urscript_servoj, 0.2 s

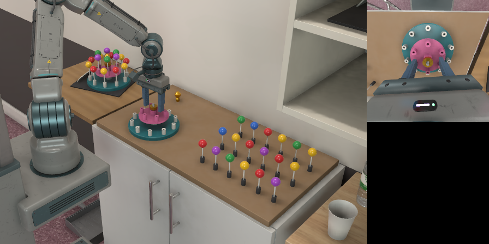R joints -55 34 -76 125 42 54 128, 441 -35 111, 0 0 -100, -11 99 0, 57. Torso joints 460. Base. Camera -565 -1136 976, 61 58 -53, 69 -72 1
servoj([-0.9656, 0.5967, -1.3182, 2.1890, 0.7409, 0.9364, 2.2319])
rq_move(124)
set_torso([0.460])
set_base([0.000, 0.000, 0.0000])

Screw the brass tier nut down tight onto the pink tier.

servoj([-0.9695, 0.5958, -1.3211, 2.1920, 0.7437, 0.9320, 2.2356])
